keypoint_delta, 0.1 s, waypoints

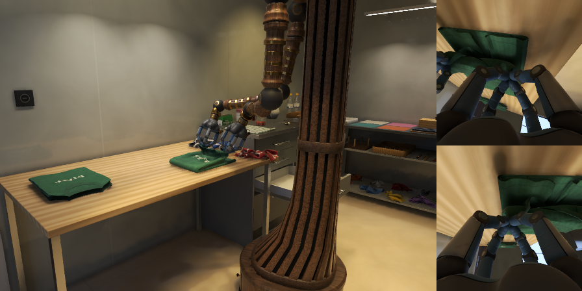R -95 436 1927, -36 86 -37, 9 -36 -93, 6, tips 0 -13 174, 14 0 173, 0 12 173, -9 -3 171. L 52 437 1787, -48 88 -6, 88 48 0, 6, tips 0 14 174, 13 1 173, -2 -11 172, -10 0 171. Base. Camera 1319, 0 22 98, 100 0 0

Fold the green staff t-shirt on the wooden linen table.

R502504502502499497501504508t500521485i469500476m500469476r527503478 L504505505494496497504502497t500479485i469500476m502529477r526501480 B500501500
